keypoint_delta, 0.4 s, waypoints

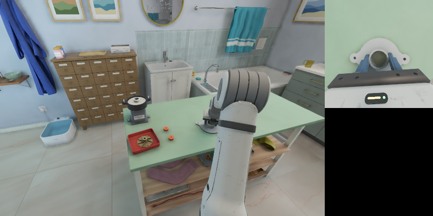R 306 569 680, 13 90 42, 96 0 -30, 52. Camera 1419, 0 55 83, 100 0 0

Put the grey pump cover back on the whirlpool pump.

R499474500505500499495500502
